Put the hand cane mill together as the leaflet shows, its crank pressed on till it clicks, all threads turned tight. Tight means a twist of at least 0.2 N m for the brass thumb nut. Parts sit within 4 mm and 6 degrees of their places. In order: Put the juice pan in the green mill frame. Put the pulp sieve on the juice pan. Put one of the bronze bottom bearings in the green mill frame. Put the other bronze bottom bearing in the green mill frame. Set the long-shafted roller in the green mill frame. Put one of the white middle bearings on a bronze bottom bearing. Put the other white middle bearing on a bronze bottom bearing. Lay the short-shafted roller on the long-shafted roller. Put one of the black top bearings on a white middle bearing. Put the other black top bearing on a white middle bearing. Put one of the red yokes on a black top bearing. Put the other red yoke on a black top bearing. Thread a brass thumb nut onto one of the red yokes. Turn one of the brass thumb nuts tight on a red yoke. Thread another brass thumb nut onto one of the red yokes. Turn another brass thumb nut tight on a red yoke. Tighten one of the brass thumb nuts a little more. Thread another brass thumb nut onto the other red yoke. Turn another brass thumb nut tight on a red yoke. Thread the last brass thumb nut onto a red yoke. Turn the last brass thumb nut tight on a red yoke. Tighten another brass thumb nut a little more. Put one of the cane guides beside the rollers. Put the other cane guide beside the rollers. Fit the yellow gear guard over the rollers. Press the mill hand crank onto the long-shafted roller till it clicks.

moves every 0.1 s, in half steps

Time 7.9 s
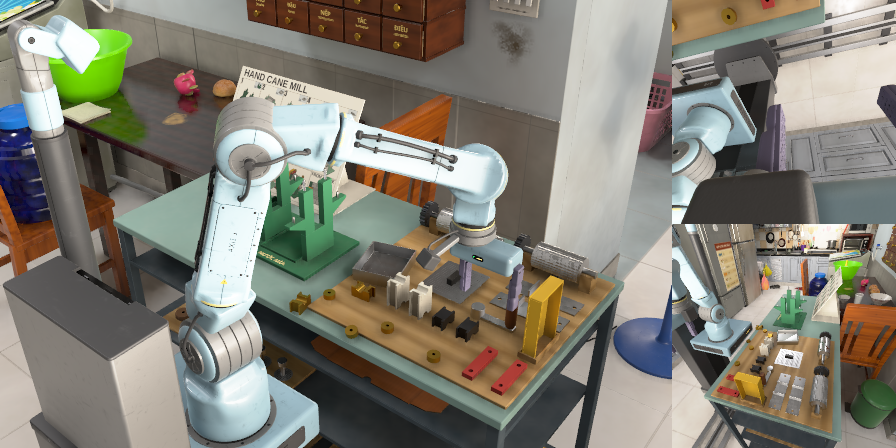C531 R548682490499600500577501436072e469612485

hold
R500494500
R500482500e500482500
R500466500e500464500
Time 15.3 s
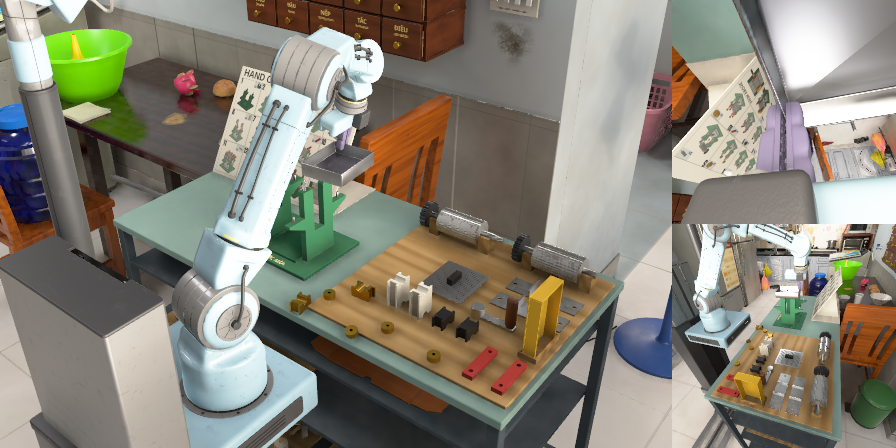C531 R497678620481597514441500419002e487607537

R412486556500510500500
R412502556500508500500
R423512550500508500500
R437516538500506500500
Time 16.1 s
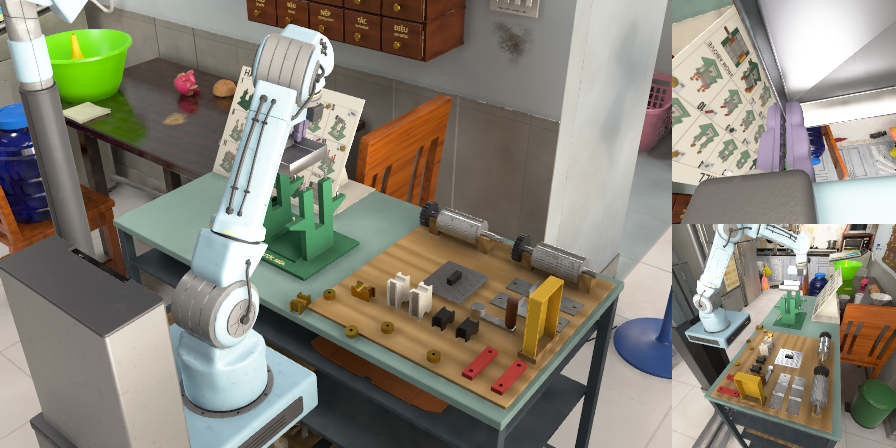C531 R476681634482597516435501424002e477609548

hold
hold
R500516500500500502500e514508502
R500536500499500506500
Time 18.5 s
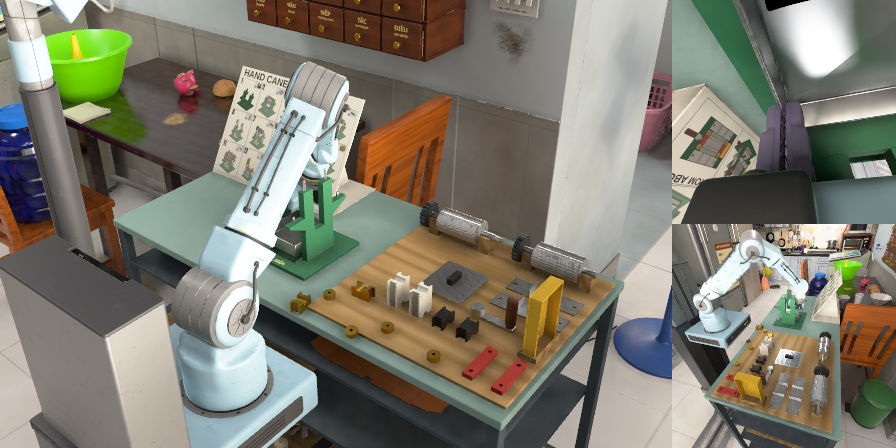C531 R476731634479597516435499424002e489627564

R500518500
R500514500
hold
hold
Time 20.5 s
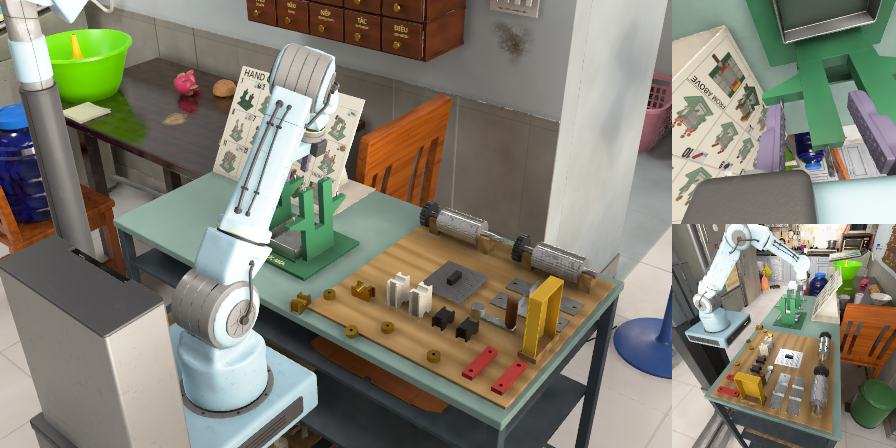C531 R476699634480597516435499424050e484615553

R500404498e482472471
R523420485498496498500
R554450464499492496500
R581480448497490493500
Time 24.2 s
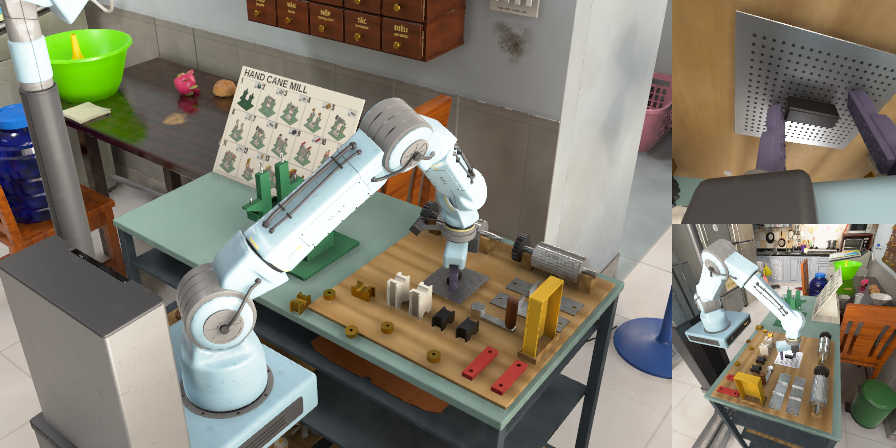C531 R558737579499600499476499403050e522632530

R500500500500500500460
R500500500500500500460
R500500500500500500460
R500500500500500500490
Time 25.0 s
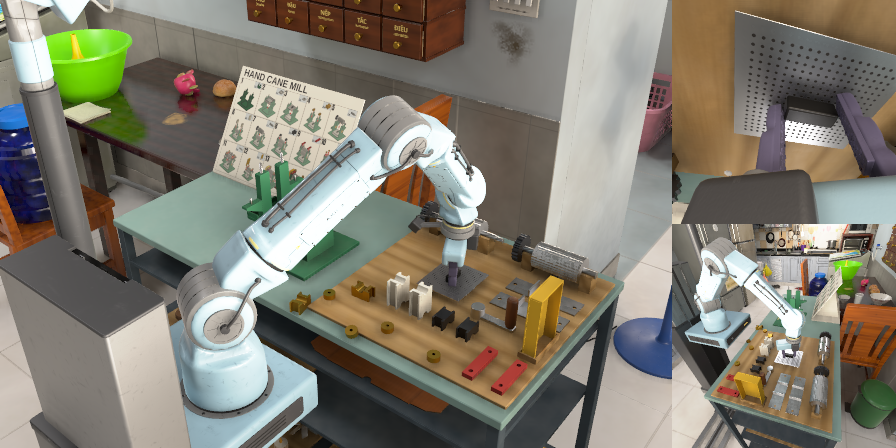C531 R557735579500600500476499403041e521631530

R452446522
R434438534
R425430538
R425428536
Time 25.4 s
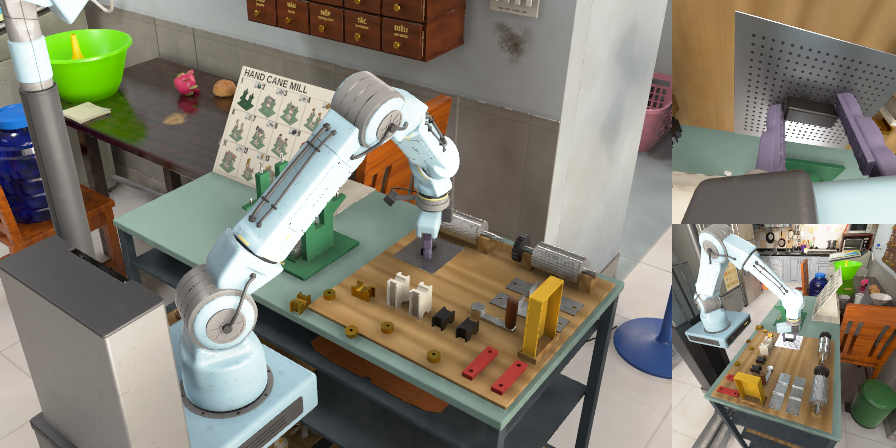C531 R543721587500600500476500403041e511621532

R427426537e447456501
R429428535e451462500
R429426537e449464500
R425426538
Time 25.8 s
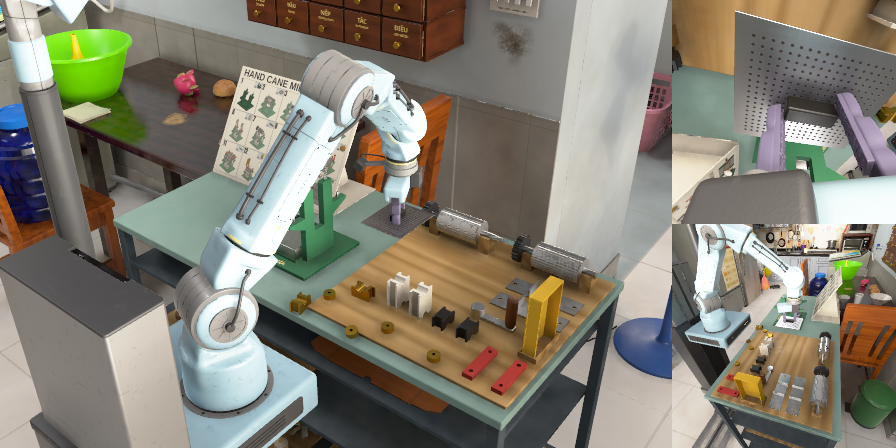C531 R527704595500600500476500403041e499612532

R425428536
R427430537500502502500
R425430538
R421434540
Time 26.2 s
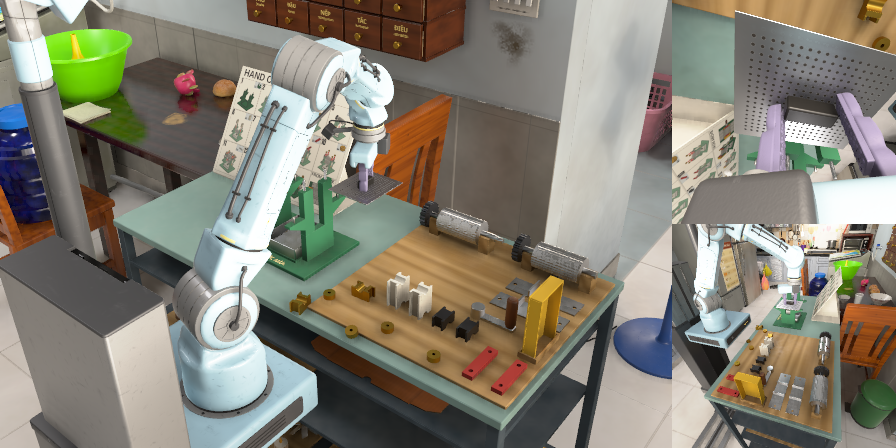C531 R513691602499600499475499403041e488606533

R418438541
R414444543
R412458544e471496518
R409472546
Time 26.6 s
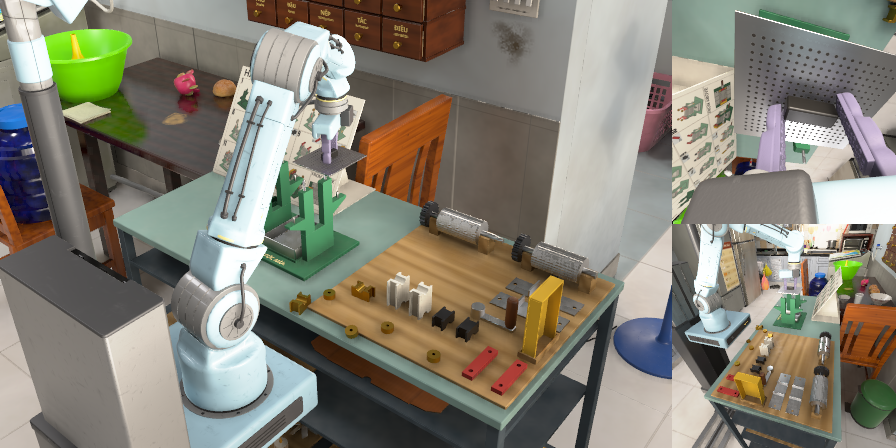C531 R492679612499600499475499403041e479603535

R407496548
R410520544
R432534533
R454536523
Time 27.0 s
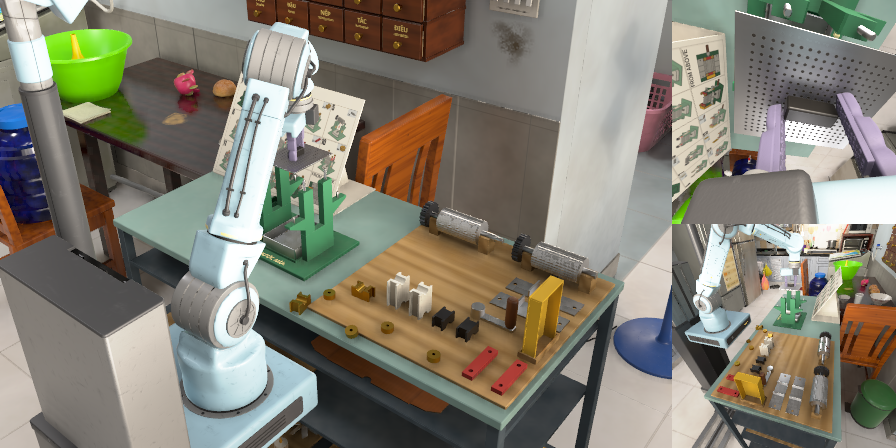C531 R475683621500600499475499403041e474605543

R478522513
R493508503
hold
hold
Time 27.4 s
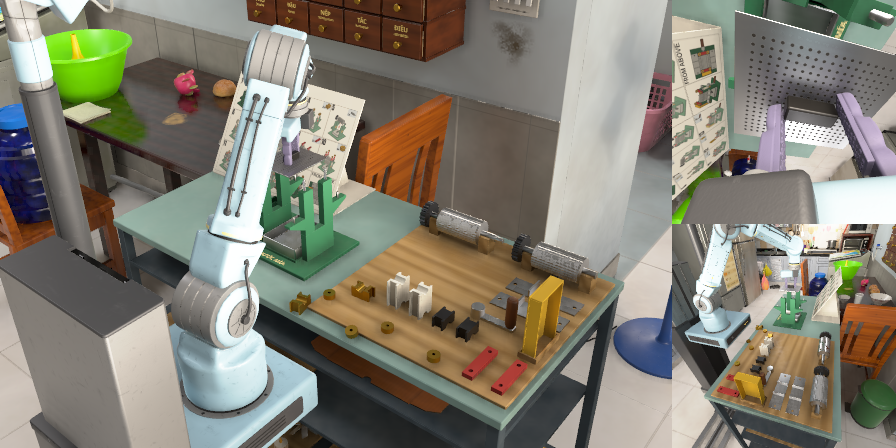C531 R474685622500600499475499403041e474606545

R502516502500502500500
R502534502
R502552500
R500564498e519518519
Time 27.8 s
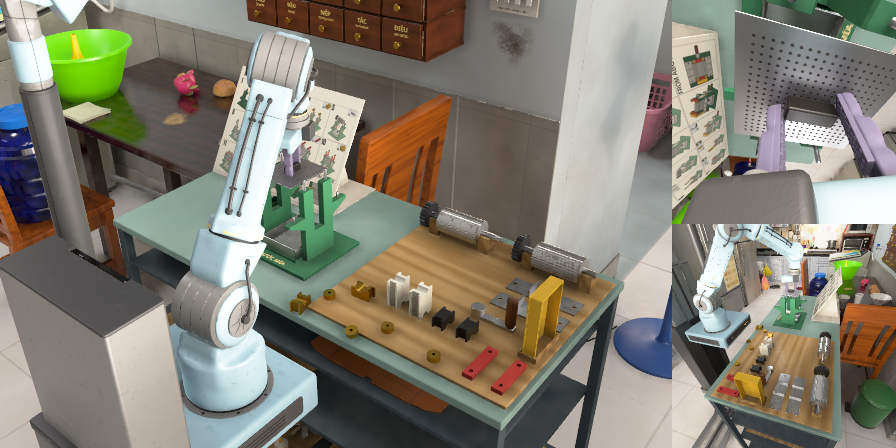C531 R474694622500600499474499403041e475608548

R500568500
R500566500
R498556500
R500542500
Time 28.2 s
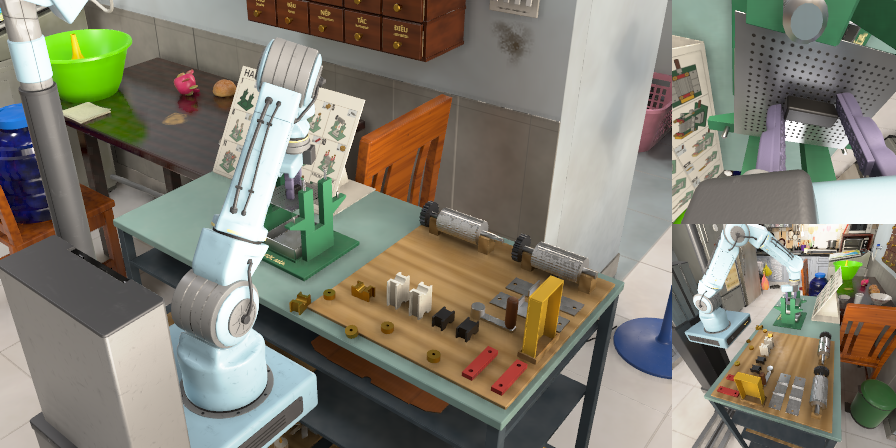C531 R474707622500600499474499403041e478612553

R500522500
R500506500
hold
hold
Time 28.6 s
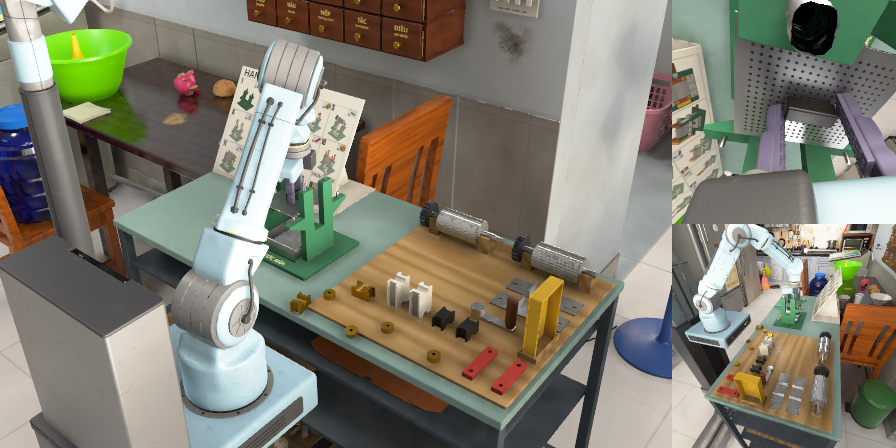C531 R474709622500600499474499403041e479613554

R500512500
R500528500
R502546500
R502556500
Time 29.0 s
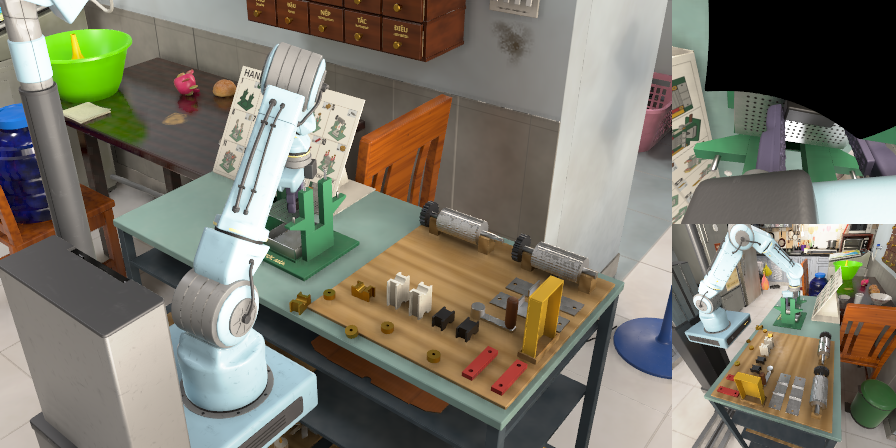C531 R474716622500600499474499403041e480616557

R500560500
R500556500
R498542498e511522518
R500530500
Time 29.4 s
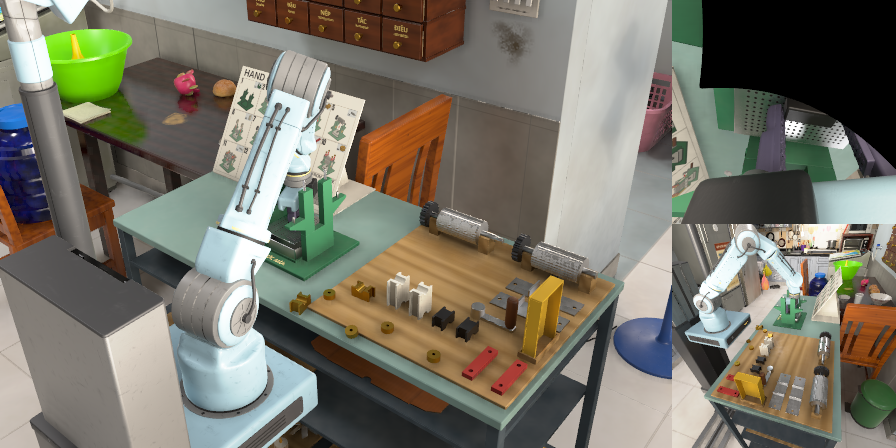C531 R474727622500600499474499403041e481621562

R500520500
R498514500
hold
R502502500
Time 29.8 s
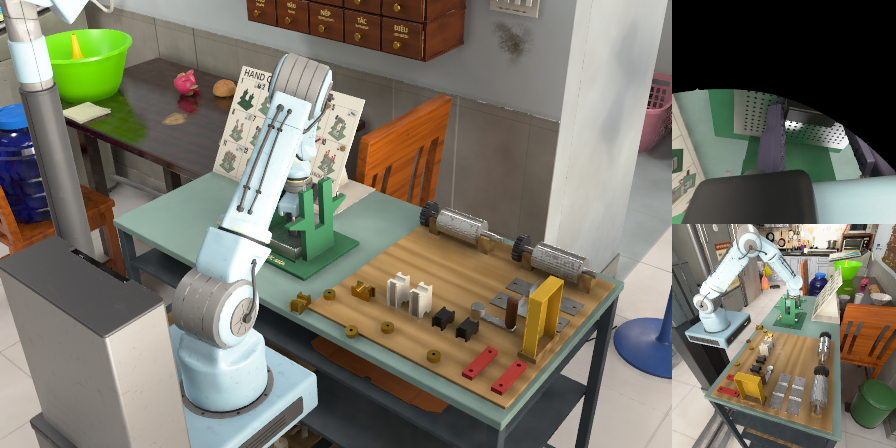C531 R474730622500600499474499403041e482623563

hold
hold
R500500500500500500510
R500500500500500500506
hold
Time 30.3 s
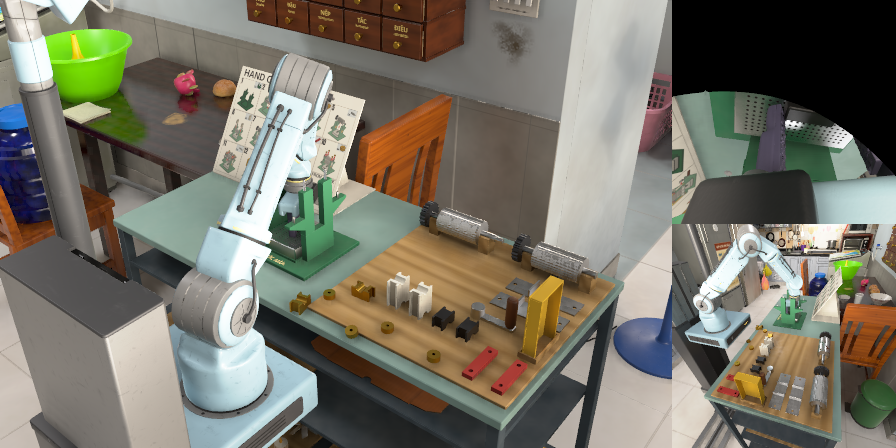C531 R474730622500600499474499403049e482623563

hold
R500498500
R500482500
R500460500
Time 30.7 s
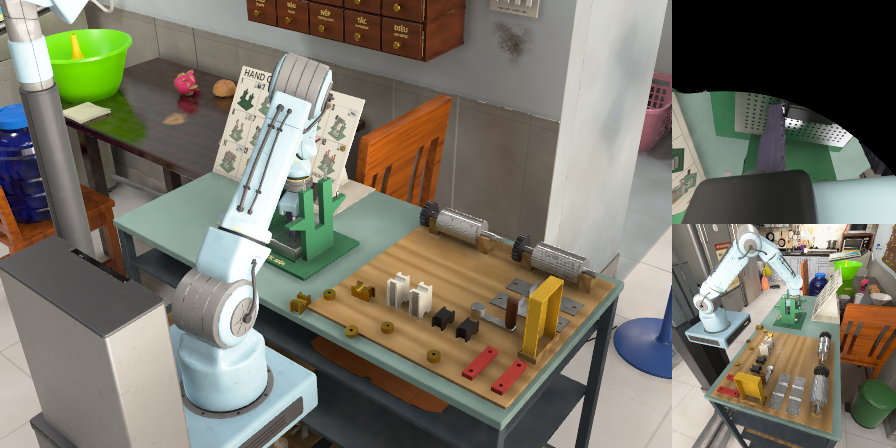C531 R474729622500600499474499403047e482622563

R500438500
R500426500
R500416500
R500416500
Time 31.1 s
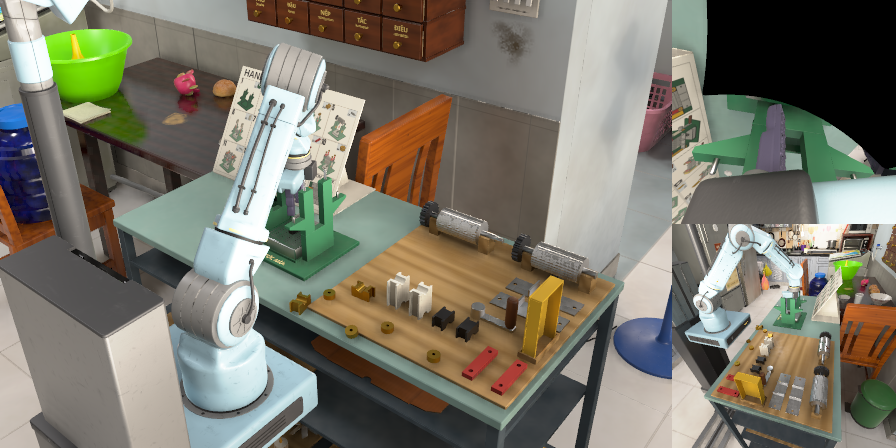C531 R474713622500600499474499403047e479615556

R500416502e491472466
R500420500
R500418500
R500420500
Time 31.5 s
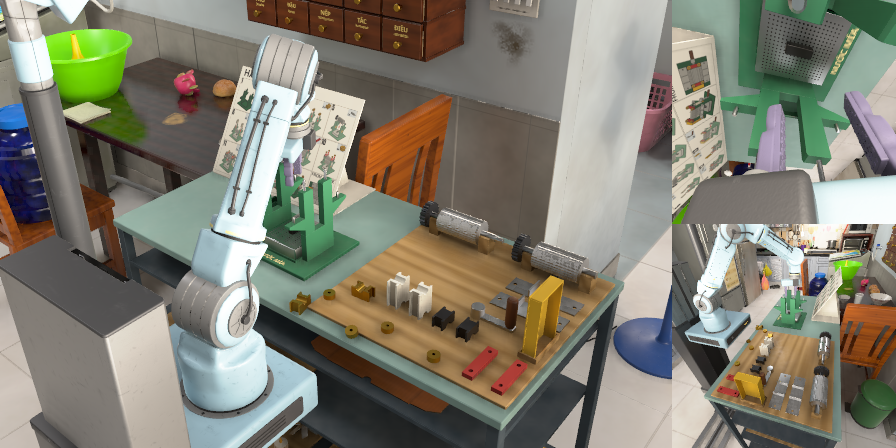C531 R474695622500600500474500403047e476609549

R500434500
R500452500
R498474500500498500500
R500492500
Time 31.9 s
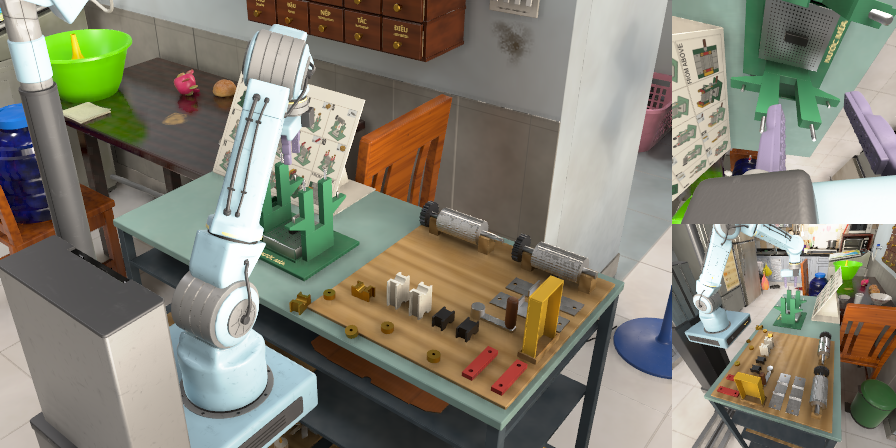C531 R474684622500600500475499403047e474606545

hold
hold
hold
B500494500
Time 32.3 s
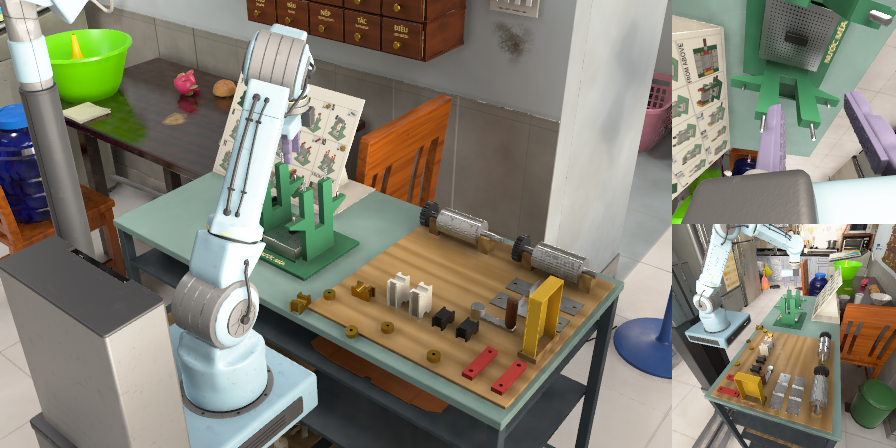C531 R474684622500600500475499403047e474606545

B500484500
B500472500
B500462500
B500453500
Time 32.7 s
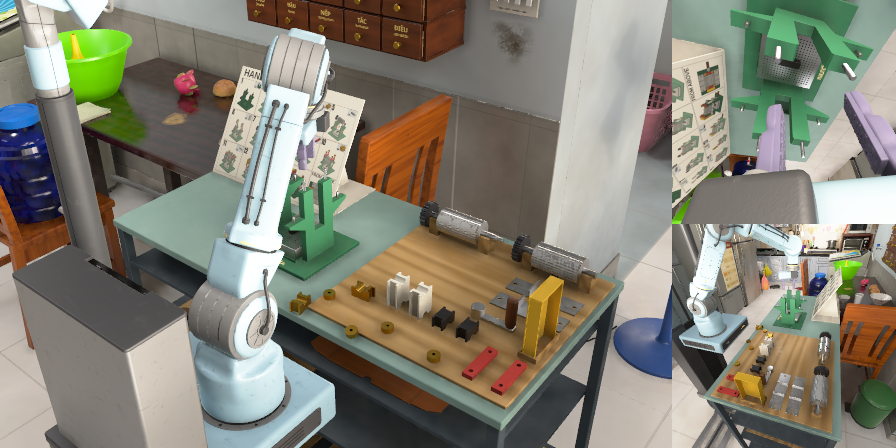C531 R484684614500600499475499403047e482606538

B500446500
B500441499
B500438499
R500500500 B500437500
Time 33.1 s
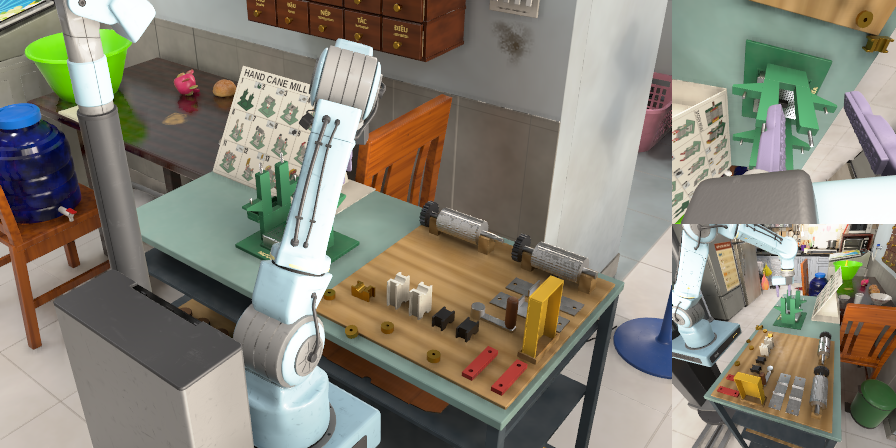C531 R505684596500600500475499403047e502606522

B500438500
B500441500
B500447500
B500453500
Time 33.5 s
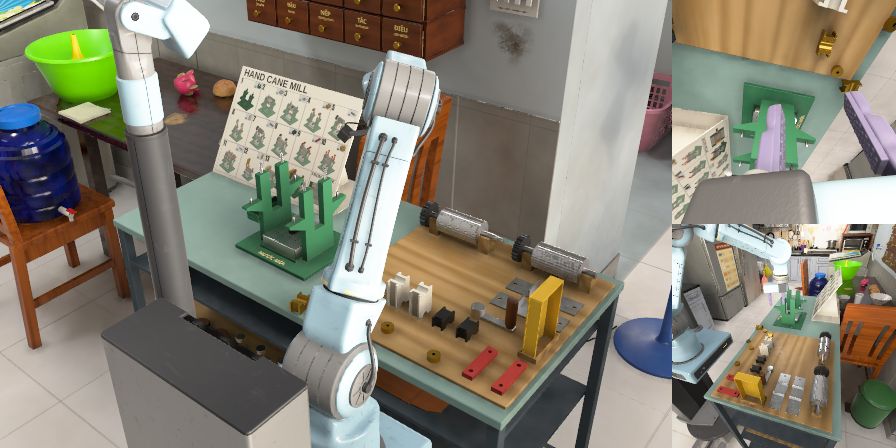C531 R524684580500600500475500403047e522606505

B500463499
B500473500
B500484500
hold
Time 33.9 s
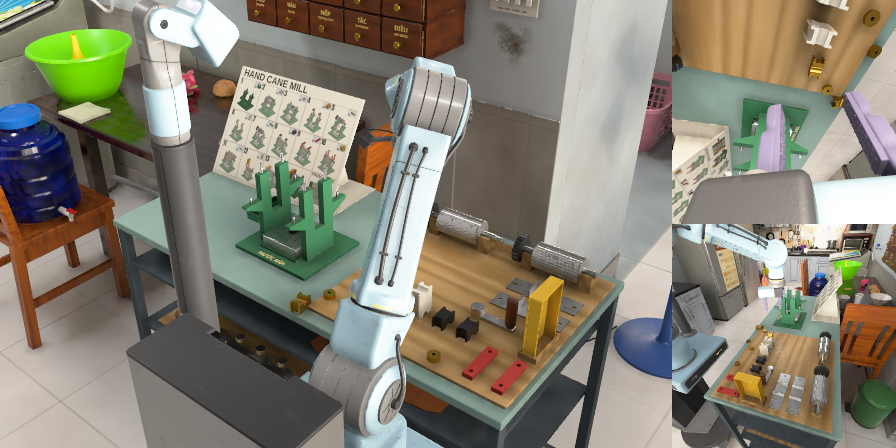C531 R532684574500600500475500403047e531606497

hold
R488510496503478496487 B500500500
R479518491507454495500
R470524485510434491500
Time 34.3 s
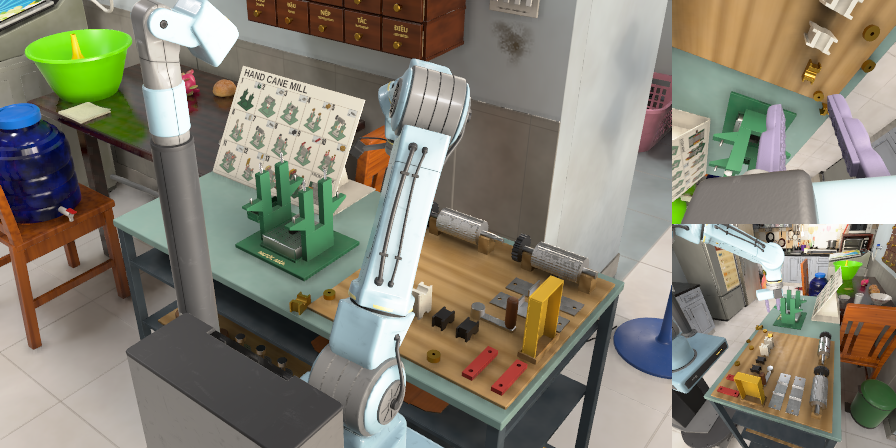C531 R529687573502600503497503400034e531606496

R464530482510420487500
R459534481509412483500
R459534481509412481500e496492487
R459534481508412479500e496494489
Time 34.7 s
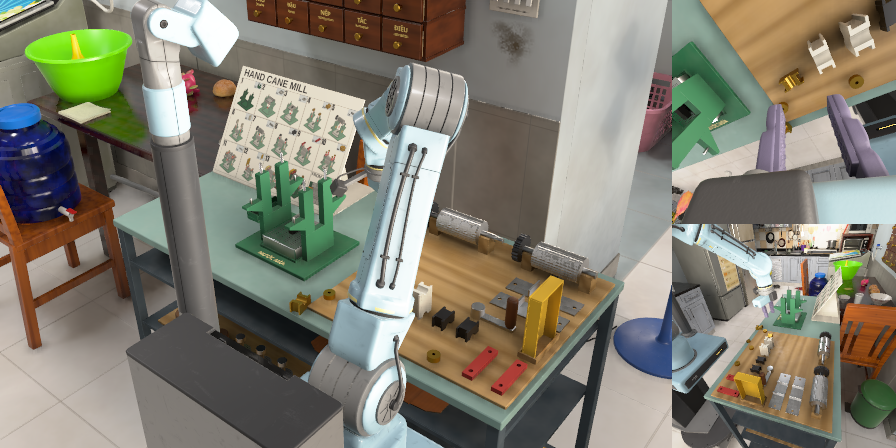C531 R521693569508599512553506415034e530603492

R461534479506414477500e491494492
R459534481504414474500
R459534481502414474500
R460532481501416472500
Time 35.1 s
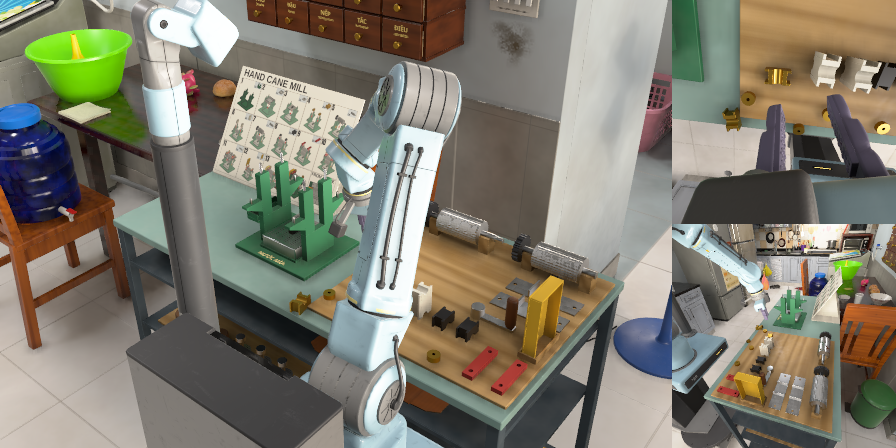C531 R512702564515596524596492474034e527602492

R460532481499418467500
R460532481500418465500
R462532482498420463500e475502514
R462530482496420461500
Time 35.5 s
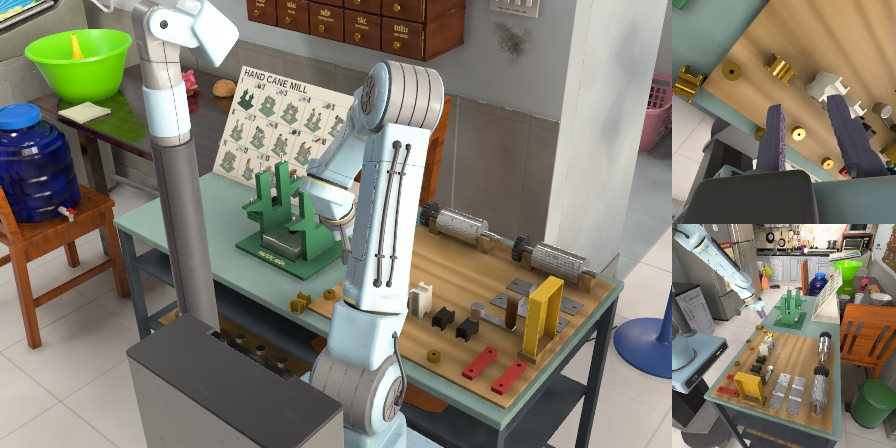C531 R503708560522591534588466534034e521602494

R462530484494422461500
R460532481493422458500
R460534481491424456500
R459534481491424454500
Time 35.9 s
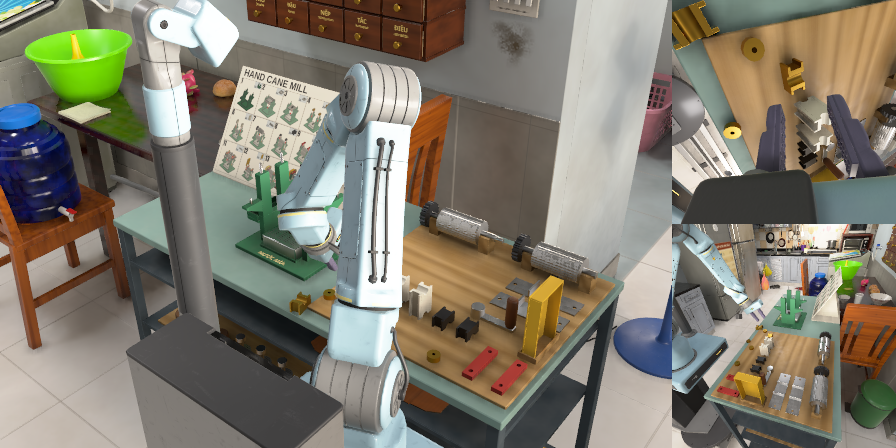C531 R495715557528586543539449577034e514604500

R460532481490426452500
R460532481488428449500
R459532481488430447500
R459534479487430445500
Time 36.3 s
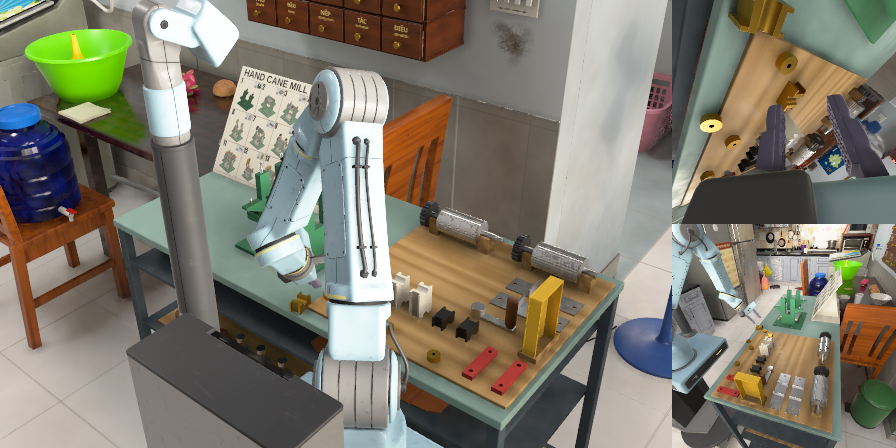C531 R487721553533580551482453586034e503608508

R459534479485432443500
R460532481483436443500
R460530481483438443500
R468524485485450453500
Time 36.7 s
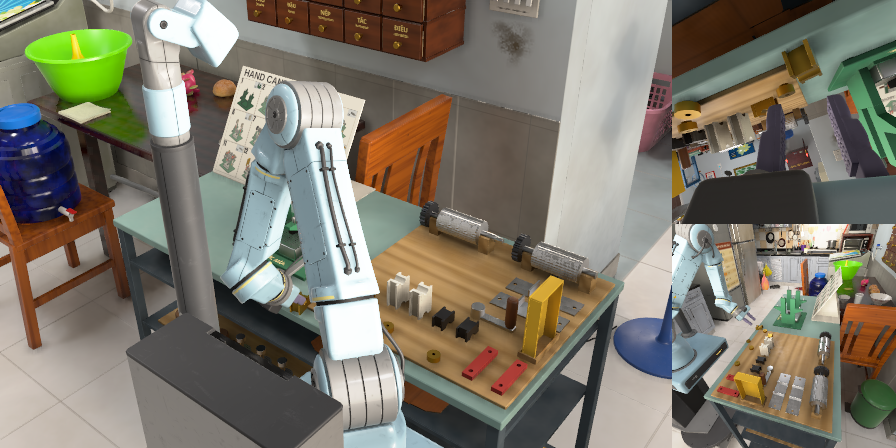C531 R477729549538570560424488563034e486615514

R476520488488462464500
R487510494493480481500
R496502499499494494500
hold
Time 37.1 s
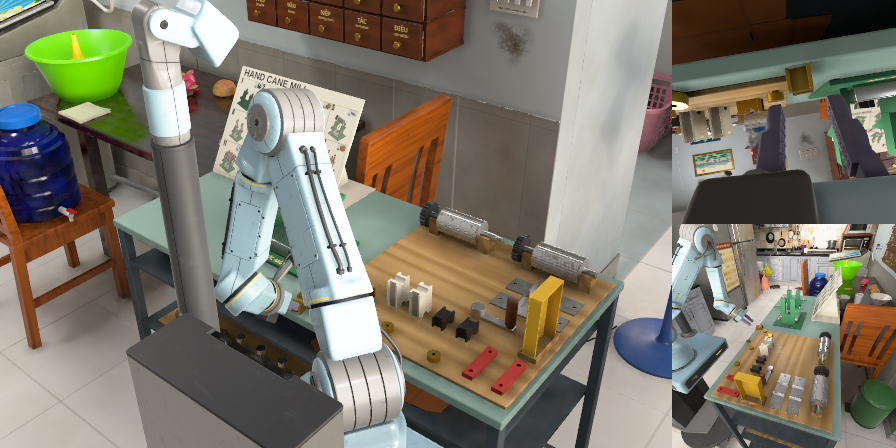C531 R475731548539568562415501553034e479618515

hold
R506512511500496500500
R512524524500492500500
R516528529
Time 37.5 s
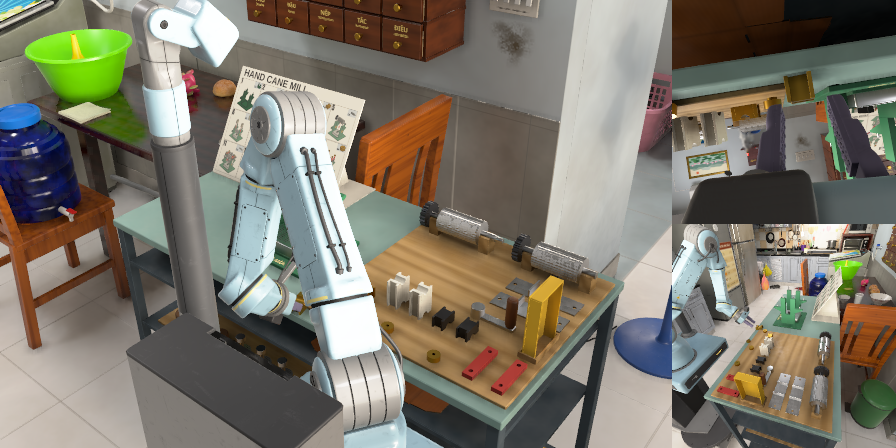C531 R477734551537568563413501550034e479620518

R512522524500496500500
R507518517
R502512512
R501506506
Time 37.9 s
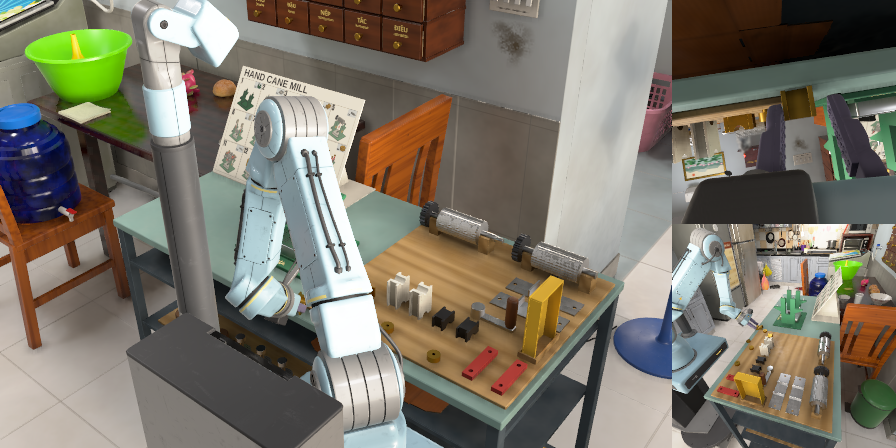C531 R478738554536568564413501549034e480624521

hold
hold
hold
R500500500500500502466
hold
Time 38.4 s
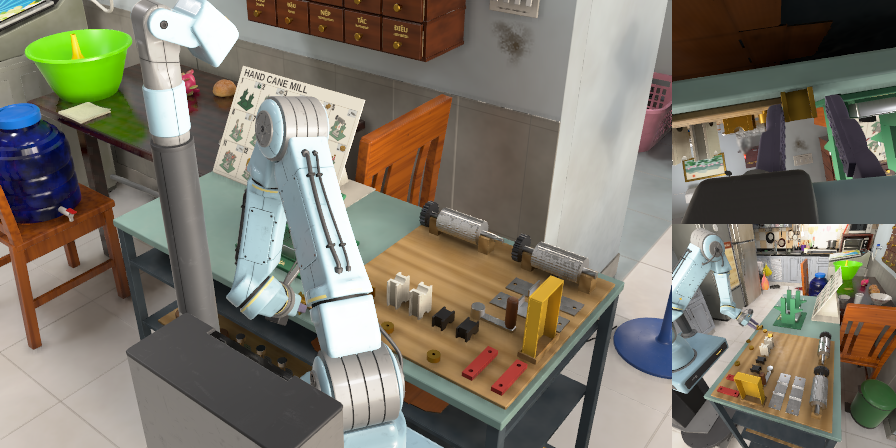C531 R478738555536568564413500549028e481624522

hold
hold
hold
hold
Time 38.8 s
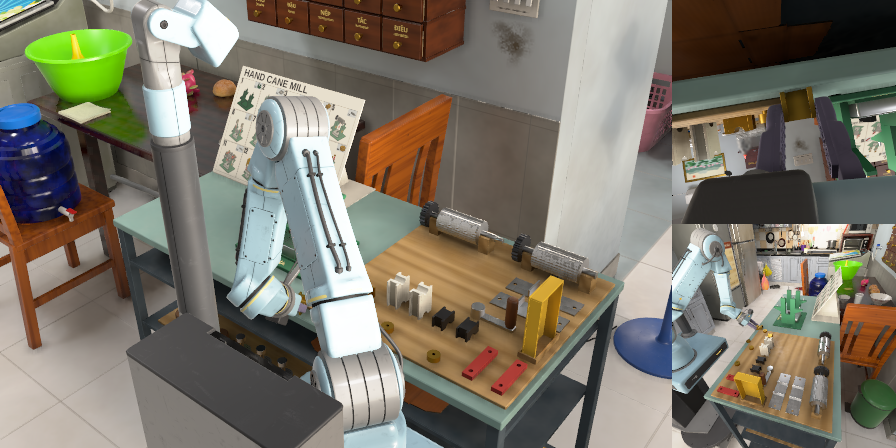C531 R478738555536568564413500549024e481624522

R498494500
R500474502
R501448506502502500500
R505422521503506505500
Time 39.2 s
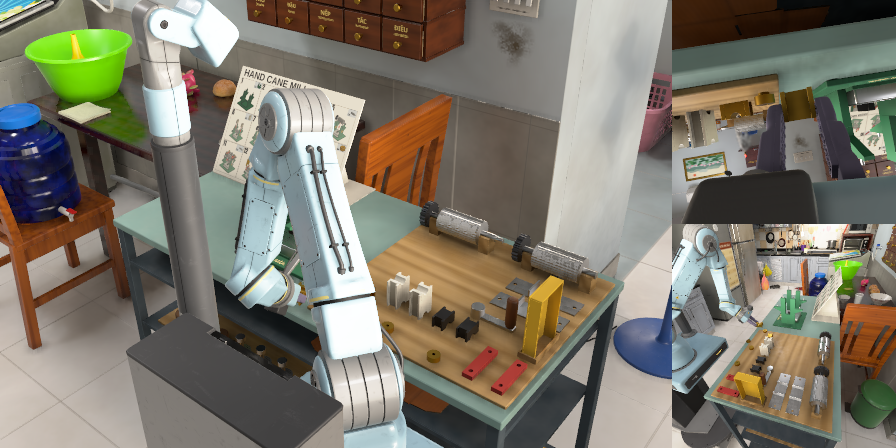C531 R478730556536568564413500550024e483619517

R506406537505508507500
R509398546505508509500
R510400550505508509500
R509402556507508507500
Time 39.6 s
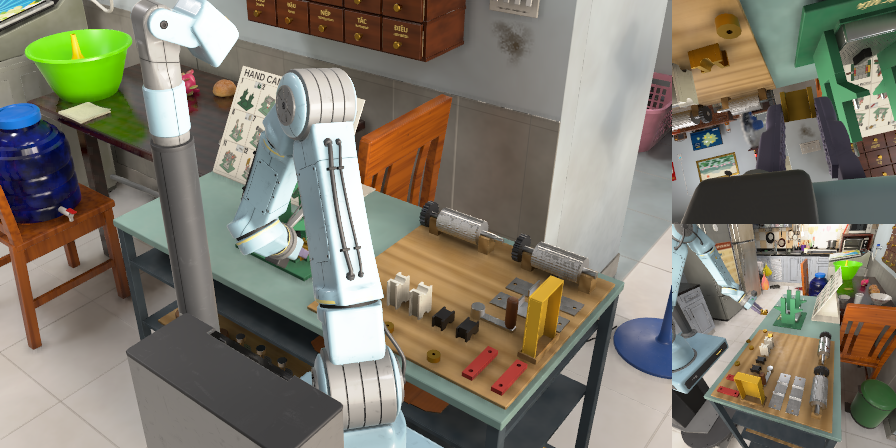C531 R480711565536568563416493554024e491606503

R510406560507508507500
R512408565507510507500
R513412567507510507500
R514418577507508507500
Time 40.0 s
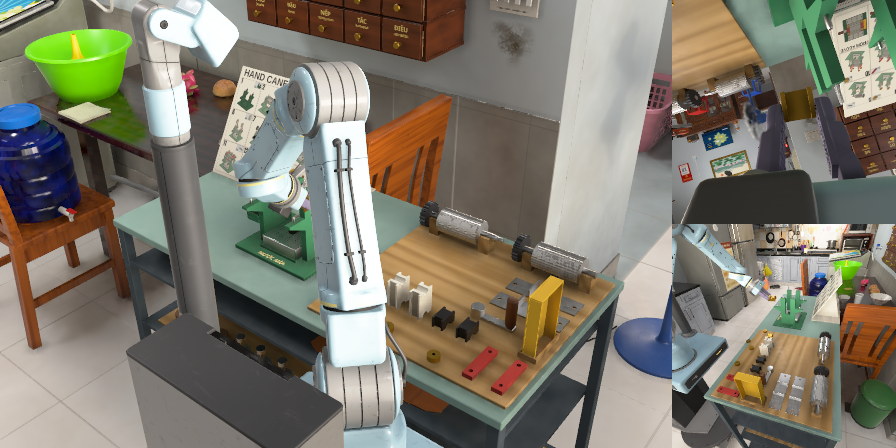C531 R483690580537567564422485560024e496602495

R515432583507508507500
R517460592507508507500e518520541
R518492590507508507500
R512526561505504505500
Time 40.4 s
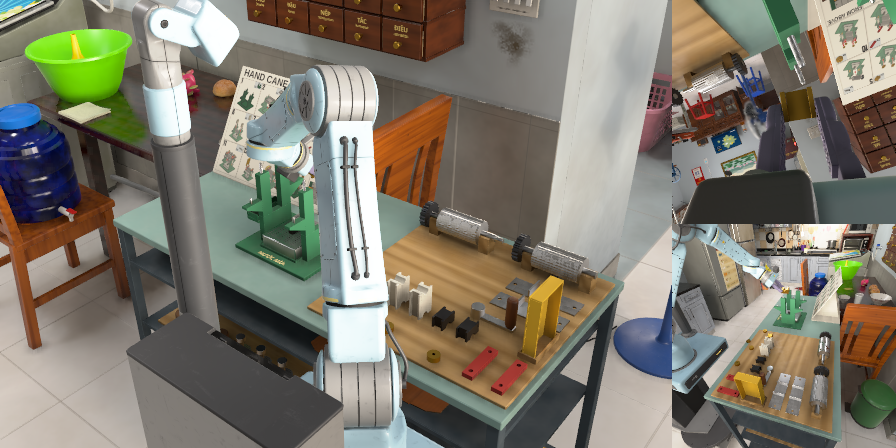C531 R487684599537567565427479564024e499605503

R502542525504502503500
R497530504
R500512500
hold
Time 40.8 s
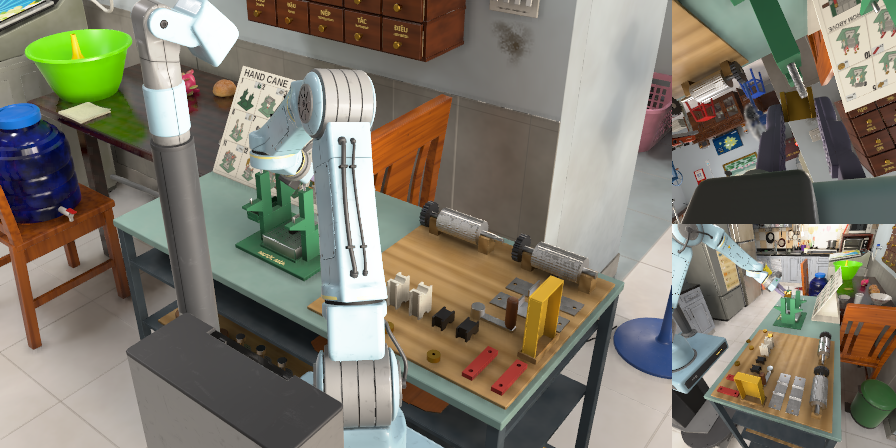C531 R487689601537566565427477564024e499609508

hold
R498508500
R498516502
R498518502
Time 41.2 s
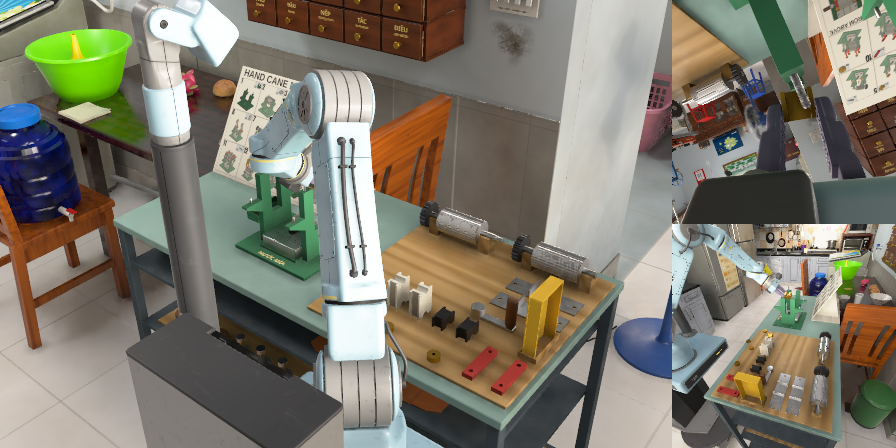C531 R486691601537566565427478564024e498609509

R500514500
R496508501
R493506505500500498500
R495504505497500495500
